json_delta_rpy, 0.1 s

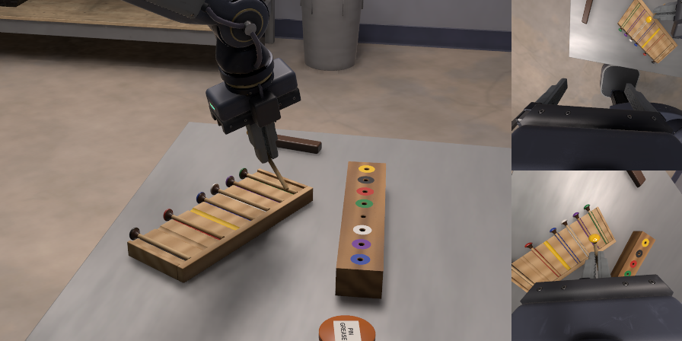R 568 156 103, 13 28 -95, 83 50 26, 4. L 400 335 310, 0 0 -100, 0 -100 0, 110. Camera 705 -888 607, -13 88 -45, 99 14 -1

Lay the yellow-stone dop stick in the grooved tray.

{"right": {"position": {"x": -12.8, "y": -5.5, "z": -5.4}, "rotation": {"roll": -5.3, "pitch": -1.5, "yaw": 3.7}, "grip": 0.00}}
